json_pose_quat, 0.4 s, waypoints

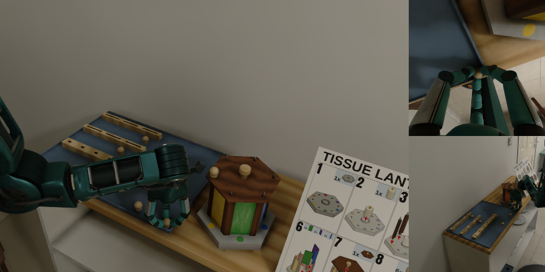R 219 -311 30, 0 0 -100, -99 -17 0, 16, tips 0 -14 154, 15 9 153, -15 9 153. Base. Camera -337 -365 668, 82 -3 -57, 2 -100 8
{"arm": {"position": [0.219, -0.311, 0.030], "rotation": [0.002, 0.764, -0.645, 0.001], "gripper": 0.016, "thumb": [0.000, -0.014, 0.154], "index": [0.015, 0.009, 0.153], "middle": [-0.015, 0.009, 0.153]}, "base": [0.000, 0.000, 0.000]}

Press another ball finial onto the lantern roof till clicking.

{"arm": {"position": [0.219, -0.311, 0.043], "rotation": [-0.001, 0.761, -0.649, 0.000], "gripper": 0.035, "thumb": [0.000, 0.020, 0.128], "index": [-0.025, -0.015, 0.116], "middle": [0.024, -0.014, 0.116]}}
